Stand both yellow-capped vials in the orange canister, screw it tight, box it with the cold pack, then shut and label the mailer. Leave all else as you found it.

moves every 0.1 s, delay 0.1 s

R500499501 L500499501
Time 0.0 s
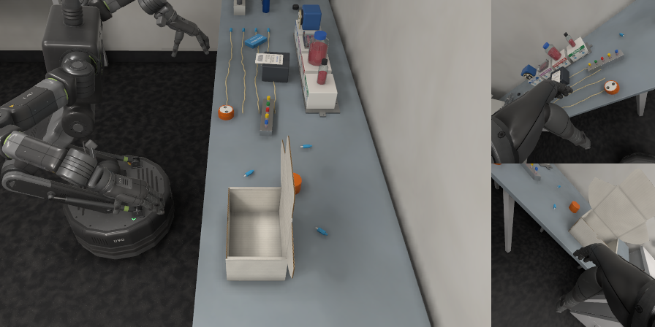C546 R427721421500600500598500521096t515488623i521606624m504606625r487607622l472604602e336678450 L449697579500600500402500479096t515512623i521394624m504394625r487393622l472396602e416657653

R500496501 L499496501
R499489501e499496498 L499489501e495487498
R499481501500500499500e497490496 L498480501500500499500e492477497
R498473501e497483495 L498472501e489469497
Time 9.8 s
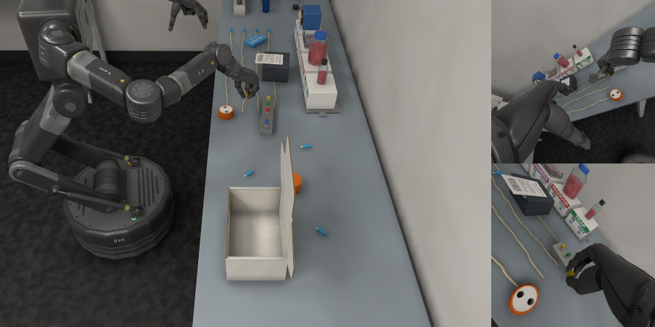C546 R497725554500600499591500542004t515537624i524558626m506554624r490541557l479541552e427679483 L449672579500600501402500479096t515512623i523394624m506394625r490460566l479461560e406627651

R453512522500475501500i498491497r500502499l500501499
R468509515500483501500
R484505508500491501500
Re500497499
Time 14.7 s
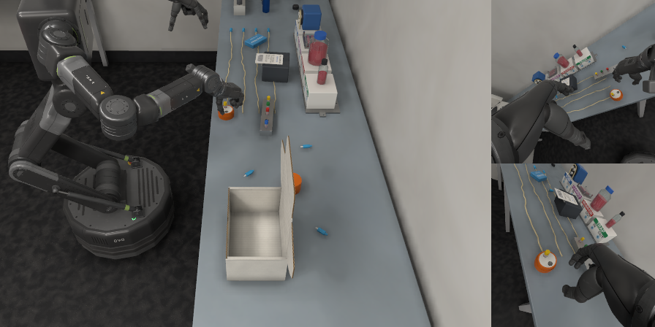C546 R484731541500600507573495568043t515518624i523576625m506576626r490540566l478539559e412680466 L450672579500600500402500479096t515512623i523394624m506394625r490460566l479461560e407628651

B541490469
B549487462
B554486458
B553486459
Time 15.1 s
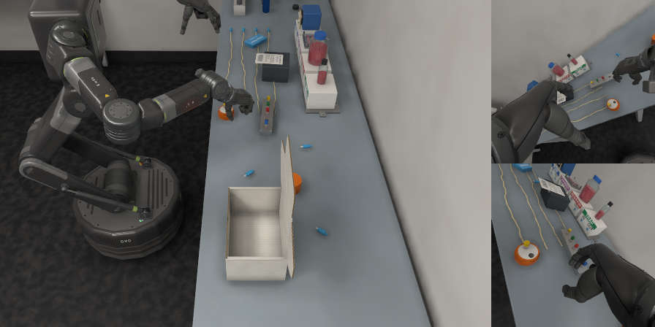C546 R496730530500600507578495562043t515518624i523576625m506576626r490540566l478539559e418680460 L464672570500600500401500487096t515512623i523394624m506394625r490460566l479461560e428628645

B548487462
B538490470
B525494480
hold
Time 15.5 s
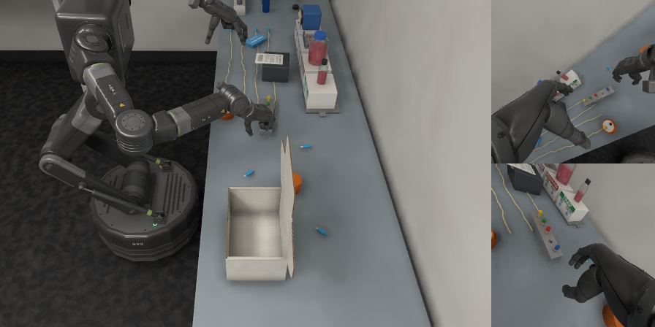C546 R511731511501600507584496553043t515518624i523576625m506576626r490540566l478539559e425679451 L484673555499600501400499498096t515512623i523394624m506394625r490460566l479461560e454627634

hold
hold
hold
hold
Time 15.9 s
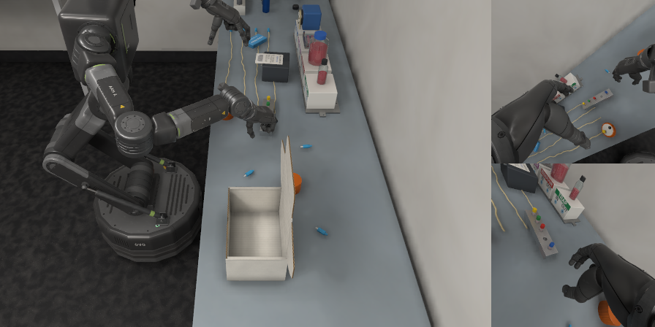C546 R511730509501600507585495552043t515518624i523576625m506576626r490540566l478539559e426679449 L484671553500600500400500499096t515512623i523394624m506394625r490460566l479461560e458627633

hold
hold
hold
hold
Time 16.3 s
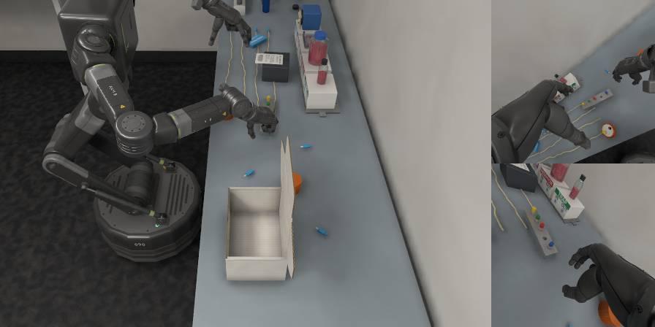C546 R512731509501600507585495552043t515518624i523576625m506576626r490540566l478539559e426680450 L486672553500600501400500499096t515512623i523394624m506394625r490460566l479461560e458628632

hold
hold
R507500490496507500500t500495500i500505500m500505500 L508512506500501500500t500495501i500509501m500506500
R514500479491514500500t500489500i500511500m500511500 L517526511500502500500t500489501i500514501m500511500
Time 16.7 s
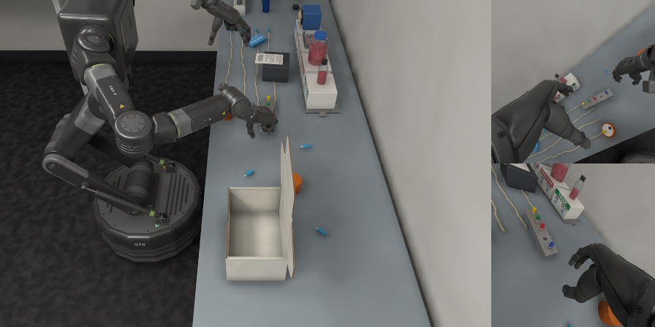C546 R512731509501600507585495552044t515517624i523576625m506577626r490540566l478539559e427679450 L486672553500600500400500499096t515512623i523395624m506394625r490460566l479461560e458628633

R522500467487522500500t500484500i500515500m500515500 L526542516500502500500t500489501i501513500m500512500
R526501461484526500500i500512500 L531549518499503500500t500487500i501511500m500512500
R529502455482529499500 L533555518499503500500t500488500i500512500m500512500
R530501454482530499500 L533555517500503500500t500487500i500513500m500512500
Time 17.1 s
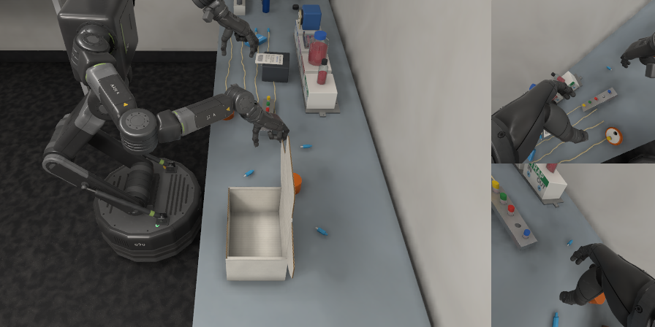C546 R521732494500599488597503524075t515502624i524592626m506592626r490540566l478539559e432679453 L497689559500600500400500503071t515497624i524413625m506409625r490460566l479461560e462640640

R531501453482530499500 L533556516500502499500t500488500i500512500m500512500
R530501455482529499500 L533555515500502499500t500489500i500512500m500512500
R525502461484525500500e530500529 L534557516499502499500t500490500i500512500m500512500
R519500471487520500500e525498526 L533554516499502500500t500491500i500505500m500512500
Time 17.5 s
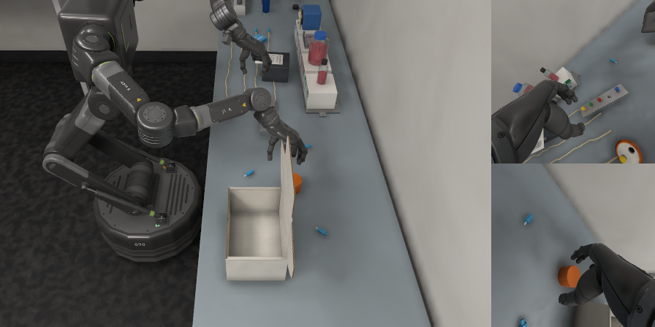C546 R532733477493595469599503487077t515501624i524593626m506592626r490540566l478539559e440680460 L509709564500600501400500506044t515484624i524427625m506423625r490460566l479461560e464650642

R510499484492511500500 L528546515499502500500t500490500i500504500m500505500
R503499494496504499500 L521534512500502499500t500497500m500504500
L512518507t500496500
L503505502t500496499i500503499m500504499l500500499
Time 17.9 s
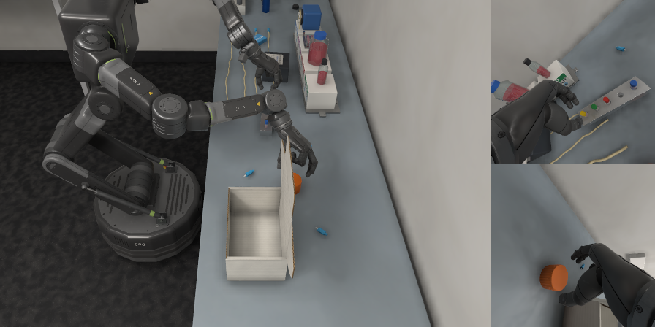C546 R538733469487591460595500469077t515501624i524593626m506592626r490540566l478539559e447679467 L521729570499600500400499509025t515473624i524434625m506433625r490460566l479461560e464662643

Lt500498500i500501500m501501500
L499499501
Lm500499500
hold
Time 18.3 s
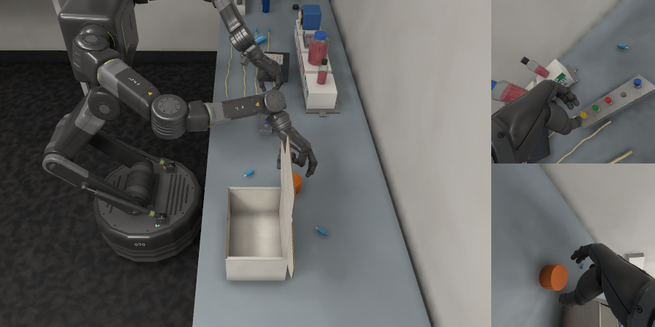C546 R537733468487591460595500469077t515501624i524593626m506592626r490540566l478539559e447679467 L522731570500600500400500509021t515471624i524436625m507435625r490460566l479461559e465663643

R499498501
L499497502
hold
hold
hold
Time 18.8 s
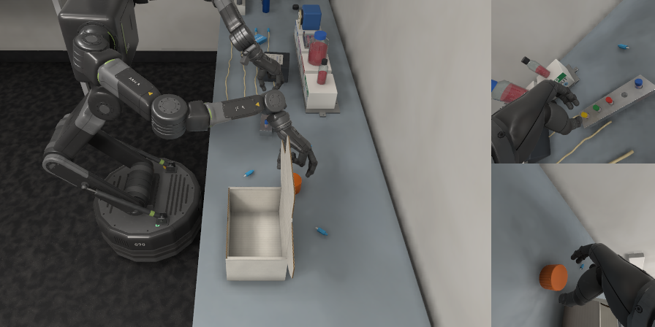C546 R537733468487591460595500469077t515501624i524593626m506592626r490540566l478539559e447679467 L522730571500600500400500509021t515472625i524436625m506435625r490460566l479461559e464663644

L498509500
L498519500
L498523501
L499518501t500497500i500503500m500502500
L499511501t500494500i500505500m500504500
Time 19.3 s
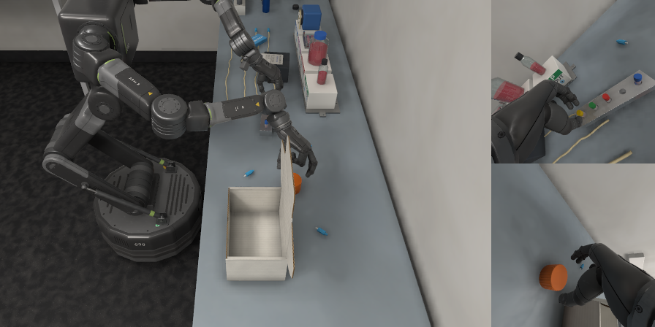C546 R537733468487591460595500469077t515501624i524593626m506592626r490540566l478539559e447679467 L522737570500600500400500509021t515472625i524436625m506435625r490459566l479461559e465666643

L499507501i500506500m500504500
L499502501t500495500i500506500m500505500
L499501501t500495500i500506500m500504500
Lt500495500i500506500m500505500
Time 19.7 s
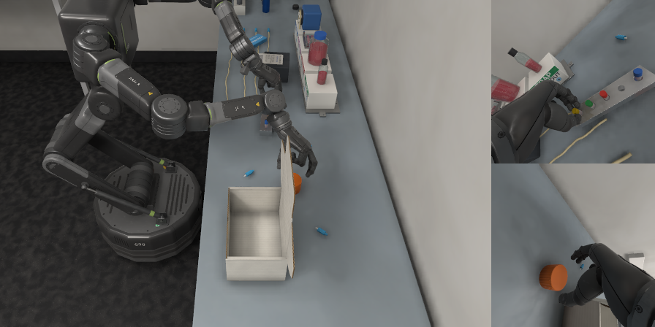C546 R537733468487591460595500469077t515501624i524593626m506592626r490540566l478539559e447679467 L521740570500600500400500509009t515465625i524443626m506440625r490459566l479461559e464668642

Lt500500499m500502500
L499499501t500495498i499502499m500501499
Lt501490496i499503498m500503498r500500497l500499498
Lt501486496i498504498m500504498l501500497
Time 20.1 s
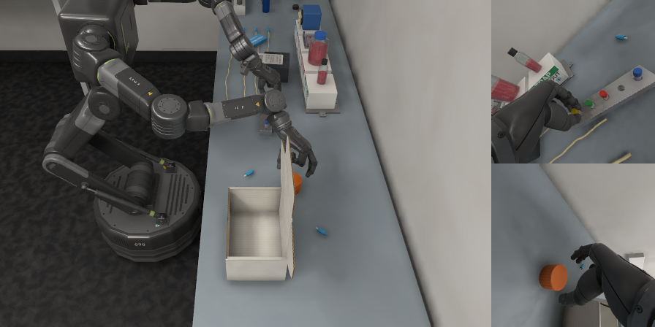C546 R537733468487591460595500469077t515501624i524593626m506592626r490540566l478539559e447679467 L522740570500600500400500509006t515465625i524446626m506442625r490459566l479461559e464668642

L499497501t501492498i499503499m500503499r500500497l501499497
L499493501i499504498r500500497l501499498
R499498501 L499488501m500504498r500500497l500500498
L499483501r500500497l500500498
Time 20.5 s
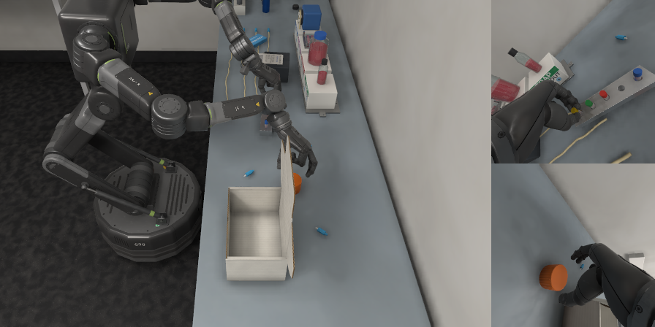C546 R538733469487591460595500469077t515501624i524593626m506592626r490540566l478539559e447679467 L522739570500600500400500509005t515463624i524445625m506442625r490459562l479460556e464667642

L499481501t501492498r500500497l500500498
L499480501l500499498
L490477500r500499497l500499498
L473473500l500499498
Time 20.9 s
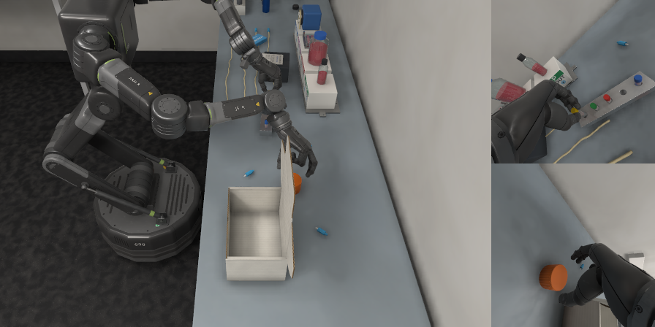C546 R538733468487591460595500469077t515501624i524593626m506592626r490540566l478539559e447679467 L521732570500600500400500509004t515463624i524445625m506442625r491460558l479460553e464663644

L459477500t501491497m500505498
L456490502r499499499l500499499
L465499502t501490496i498505498
L482502502r499498499
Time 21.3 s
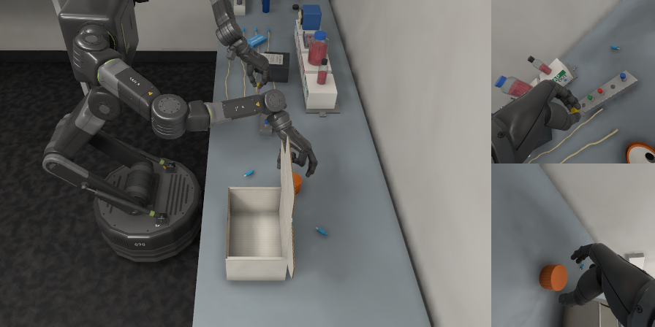C546 R537733469487591460595500469077t515501624i524593626m506592626r490540566l478539559e447679467 L508725570501600500400501509004t515463624i524445625m506442625r490459557l478459551e463659648

hold
L499500500t501490497m499506497
hold
hold
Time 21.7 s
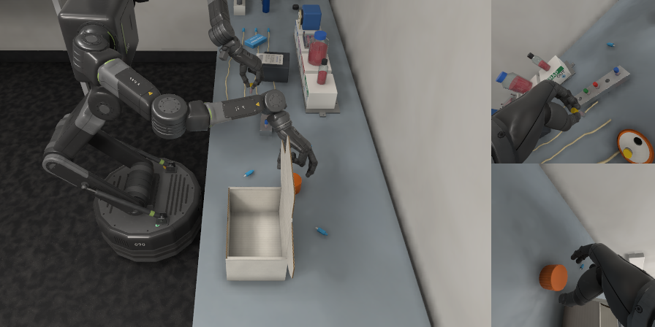C546 R538733468487591460595500469077t515501624i524593626m506592626r490540566l478539559e447679467 L504726570500600500400500509004t515463624i523445625m506442625r490457556l478458551e463659649

hold
hold
R498498501
hold
hold
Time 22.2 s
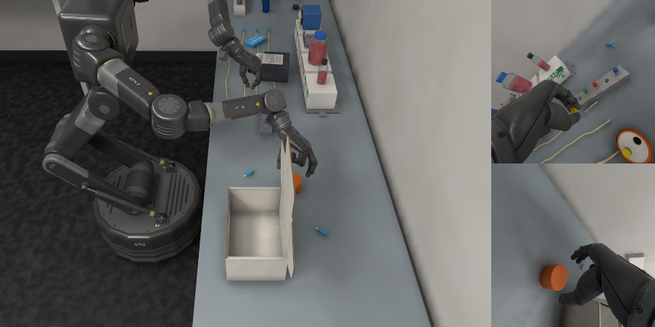C546 R537733469487591460595500469077t515501624i524593626m506592626r490540566l478539559e446679467 L504726570500600500400500509004t515463624i523445625m506442624r490457556l478458551e463659649

R499498501
hold
R499500501
R499510499
R499521497
R498526495
R498522496t500504500i500498500m500498500 Lt500490497m500505498
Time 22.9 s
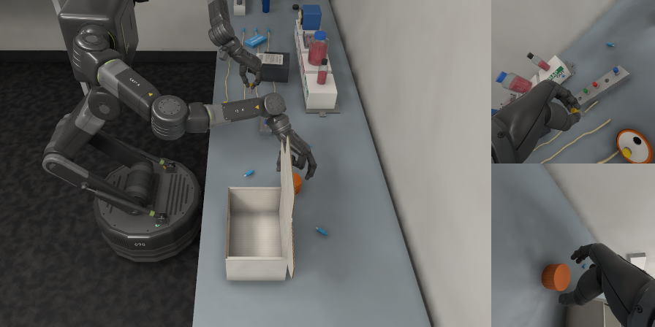C546 R537737468487591460595500469077t515501624i524593626m506592626r490540566l478539559e446681468 L504726570500600500400500509004t515463624i523445625m506442624r490457556l478458551e463659649

R498515498t500506500i500496500m500495500
R498509499i500496500
Rt500505500i500496500m500495500
Rt500505500i500496500m500495500
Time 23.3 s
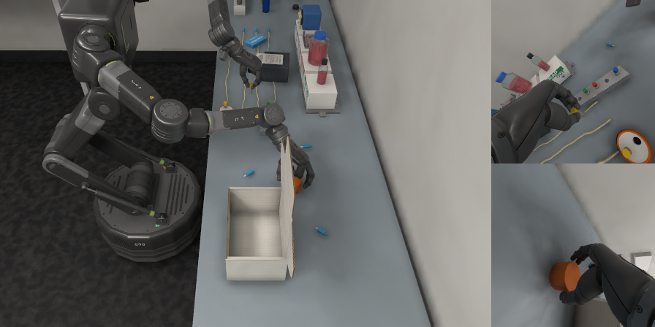C546 R537745466487591460595500469067t515506624i523589626m506588626r490540566l478539559e446685468 L504726570500600500400500509004t515463624i523445625m506442625r490457556l478458551e463659649

R499498501t500505500i500496500m500495500
Rt500505500i500496500m500495500
Rt500505500i500496500m500495500
Rt500499500i500496500m500500499
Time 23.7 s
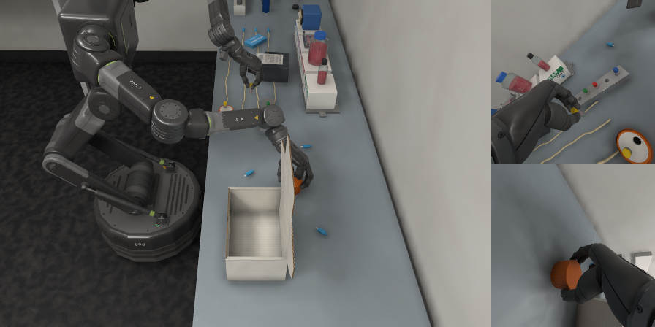C546 R537745466487591460595500469058t515510624i524584626m506582626r490540566l478539559e446685468 L504726570500600500400500509004t515463624i523445625m506442625r490457556l478458551e463659649

Rt501504500i500499500m500498499
R499495501t501514499i500496500m500494499r500500498l501501498 L493501496500501500500
R499490501t502522497i499492499m500490498r500500497 L483504487500504500500
R496480508503494501500t501522497i499490499m500489498l501500497 L470506476500507500500
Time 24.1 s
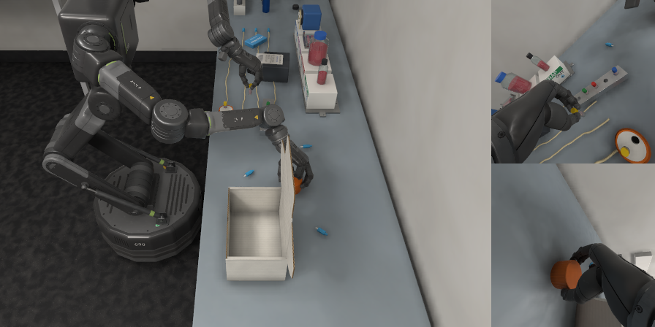C546 R537744466487591460595500469055t515512624i524584626m506582625r490540564l479539558e446684468 L501727568500600500401500511004t515463624i523445625m506442625r490457556l478458551e464659647

R491471523507482502500t501522497i499488499m500487498r500500497l500500497 L458505469500509500500
R482465536512471503500r500500497e479483472 L454502470500509500500
R473464544514465503500t501522497r500500497l500500498e473482469 L457501478500507500500
R466465547516463503500r500500497l501501498e471484471 L469500489
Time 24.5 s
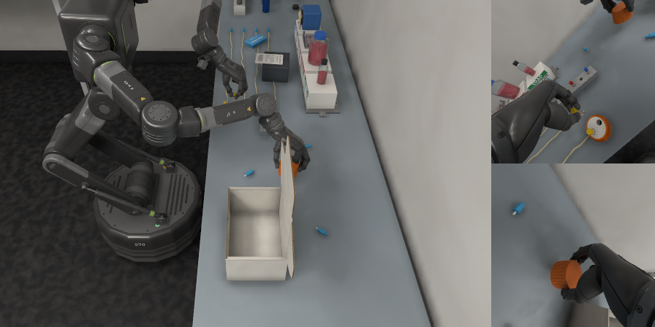C546 R532734476494594467600505496054t515512624i524583625m506581625r490540561l479539555e441680461 L487728557500600501402500522004t515463624i523445625m506442625r490457556l478458551e465660641

R462469550516462504500 L484500497
R462471551516464504500t501523496m500489497r500501498l500501498 L496499500
R463474554515465504500
R468477551513469504500
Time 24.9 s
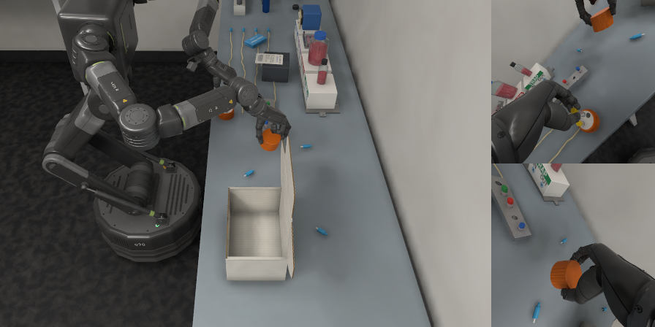C546 R516721499502599489585504552054t515512624i524583625m506581625r491541558l479541552e429675450 L481729555500600500403500523004t515463624i523445625m506442625r490457556l478458551e465661638

R476481543510476503500r499501498l500501499
R485486532507484502500
R493493516504493501500 Lt499490497i500505499
Rr500502499
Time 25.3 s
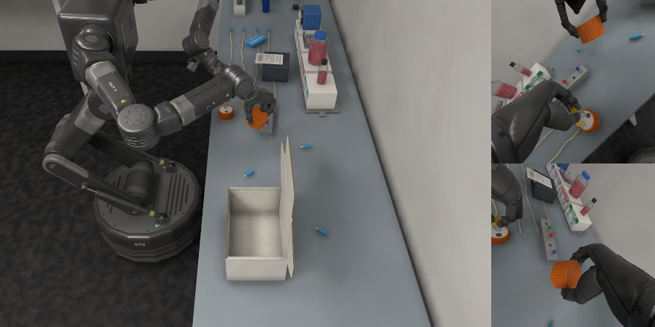C546 R510715512501600499570500571054t515512624i524583625m506581625r490542556l478542551e430675451 L481729555500600500403500523004t515463624i524445625m506442625r490457556l478458551e465661638

hold
hold
hold
hold
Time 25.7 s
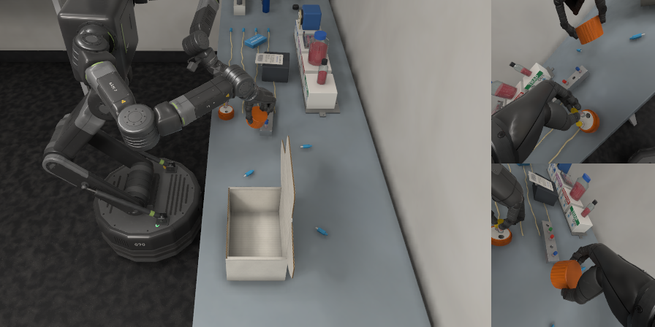C546 R510715512500600500570500571054t515512624i524583625m506581625r490543556l478542551e430675451 L481729555500600500403500523003t514462624i524446625m506442625r490457556l478458551e465661638

R499499502
R500500502
hold
Lt501491497i499503499m500506497
hold
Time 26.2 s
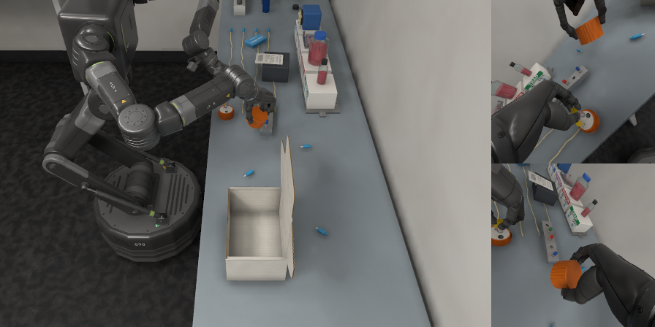C546 R510716512500600500570500571054t515512624i524583625m506581625r490543556l478542551e430675451 L481729555500600500403500523003t514462624i524446625m506442625r490457556l478458551e465661638

hold
L498507500499501498500
L497514499498501497500
L497515500
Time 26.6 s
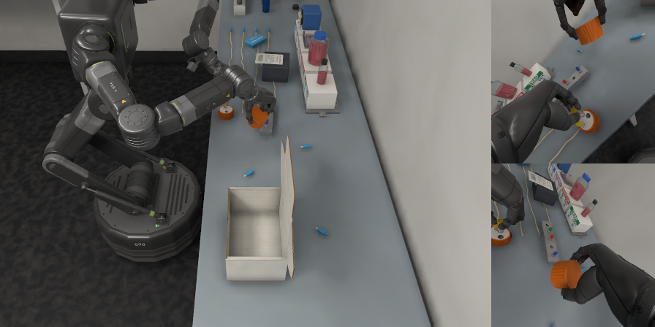C546 R510716512500600500570500571054t515512624i524583625m506581625r490543556l478542551e430675451 L481731555501600500403501524003t514462624i524446625m506442625r490457556l478458551e465663638

L498509500499500499500
L499507501
L499507501
L500505501
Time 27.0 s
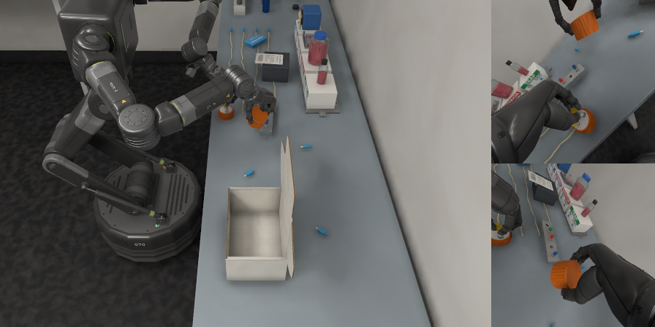C546 R510716512500600500570500571054t515512624i524583625m506581625r490543556l478542551e430675451 L481735554502600499403503524003t514462624i524446625m506442625r490457556l478458551e465665637

hold
L499499501
hold
Lt502491497
R497497495500496499500 L499502501
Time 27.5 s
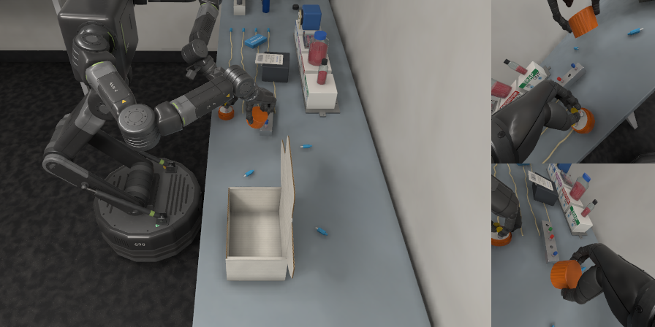C546 R510716512500600500570500571054t515512624i524583625m506581625r490543556l478542551e430675451 L481736554502600499403503524003t514462624i524446625m506442625r490457556l478458551e465666637

R494496484500491497500 L499507501
R496496472500485495500 L499510501
R502498464500481494500 L499509501
R510500462500477493500 L499506501t500495499i499502499m500503499
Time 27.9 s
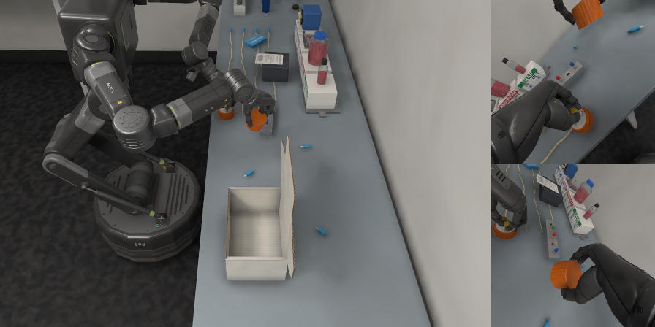C546 R509715507504600500562498578054t515512624i524583625m506581625r490543556l478542551e427675449 L481739555502600499403503524003t515462624i524446626m506442625r490457556l478458551e465667637

R515503466499475492500 Lt499500500i500501500m500501500
R516505476499472491500e516504511 L500500501t500501500i500499500m500499500
R514508488499468489500e521505515 Lt500501500i500498500m500498500
R505510508500464488500 L499498501t500502500i500497500m500497500
